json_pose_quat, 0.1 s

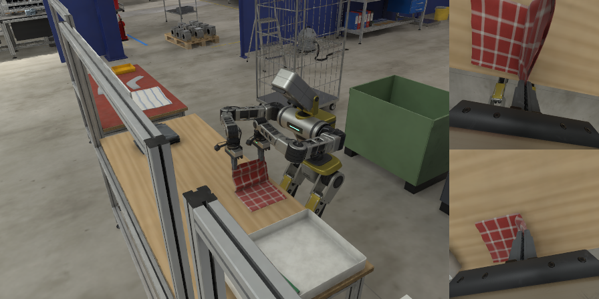R 472 -60 957, 0 0 -100, -11 -99 0, 3. L 313 -37 958, -1 0 -100, -11 -99 0, 3. Base. Camera 1315 1222 1977, -45 -73 -51, -83 55 -6
{"right": {"position": [0.472, -0.060, 0.957], "rotation": [0.002, -0.998, 0.056, -0.001], "gripper": 0.003}, "left": {"position": [0.313, -0.037, 0.958], "rotation": [0.001, -0.998, 0.056, 0.003], "gripper": 0.003}, "base": [0.000, 0.000, 0.000]}

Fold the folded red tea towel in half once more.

{"right": {"position": [0.470, -0.075, 0.955], "rotation": [0.001, -0.998, 0.056, -0.001]}, "left": {"position": [0.312, -0.052, 0.956], "rotation": [0.000, -0.998, 0.056, 0.003], "gripper": 0.002}}
